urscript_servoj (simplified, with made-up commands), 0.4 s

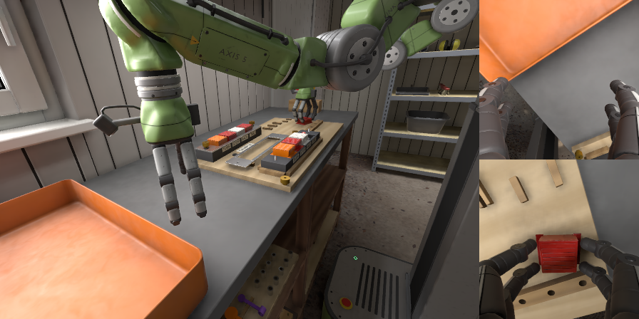R joints 7 -19 61 54 140 119 -115, 470 -241 893, 0 0 -100, -36 -93 0, 55, tips 18 -36 146, 18 35 146, -18 35 147, -18 -35 146. L joints 50 36 -4 78 124 143 -140, 413 597 967, 0 0 -100, 83 -56 0, 126, tips 18 74 147, 18 -74 147, -18 -74 147, -18 74 147. Torso joints 821. Base. Camera 144 801 1152, 52 -75 -40, -83 -55 -6
right: servoj([0.1138, -0.3367, 1.0696, 0.9472, 2.4402, 2.0745, -2.0141])
right: rq_move(143)
right: set_thumb([0.018, -0.036, 0.146])
right: set_index([0.018, 0.035, 0.146])
right: set_middle([-0.018, 0.035, 0.147])
right: set_ring([-0.018, -0.035, 0.146])
left: servoj([0.8789, 0.6298, -0.0650, 1.3596, 2.1654, 2.4918, -2.4509])
left: rq_move(0)
left: set_thumb([0.018, 0.074, 0.147])
left: set_index([0.018, -0.074, 0.147])
left: set_middle([-0.018, -0.074, 0.147])
left: set_ring([-0.018, 0.074, 0.147])
set_torso([0.821])
set_base([0.000, 0.000, 0.0000])

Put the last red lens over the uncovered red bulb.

right: servoj([0.1134, -0.3345, 1.0626, 0.9476, 2.4456, 2.0648, -2.0082])
right: rq_move(161)
right: set_thumb([0.018, -0.031, 0.146])
right: set_index([0.018, 0.030, 0.146])
right: set_middle([-0.018, 0.030, 0.147])
right: set_ring([-0.018, -0.030, 0.146])
set_base([0.000, 0.000, -0.0002])
